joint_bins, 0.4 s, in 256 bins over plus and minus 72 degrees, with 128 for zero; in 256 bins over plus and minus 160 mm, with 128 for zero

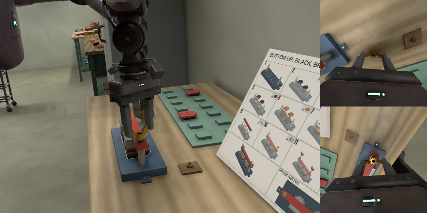R joints 106 53 -119 124 -72 -1 44, 378 -208 120, 0 0 -100, -91 -43 0, 51. L joints 93 33 -119 97 -63 -1 118, 463 155 37, 0 0 -100, 57 82 0, 51. Torso joints 801. Base. Camera 236 -891 398, 26 91 -31, 95 -30 -7

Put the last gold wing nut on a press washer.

128 128 128 128 128 128 128 95 145 130 135 143 115 139 137 95 128 128 128 128
